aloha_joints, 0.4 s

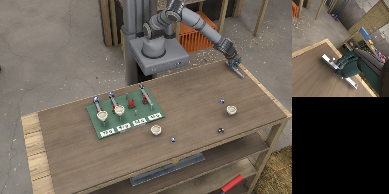R joints -6 37 41 102 17 29 -72, 357 366 32, 0 0 -100, -9 100 0, 7, tips 12 29 104, 20 48 105, 6 49 105. Torso joints 532. Base. Camera 1425 -585 1160, -65 25 -72, 37 93 -1
[-0.107, 0.639, 0.710, 1.787, 0.298, 0.500, -1.261, 0.08, 0.012, 0.029, 0.104, 0.020, 0.048, 0.105, 0.006, 0.049, 0.105, 0.532, 0.000, 0.000, 0.000]

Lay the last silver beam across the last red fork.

[0.214, 0.412, 0.819, 1.831, 0.409, 0.770, -1.392, 0.00, 0.014, 0.049, 0.097, 0.018, 0.040, 0.102, 0.004, 0.041, 0.101, 0.532, 0.000, 0.000, 0.000]
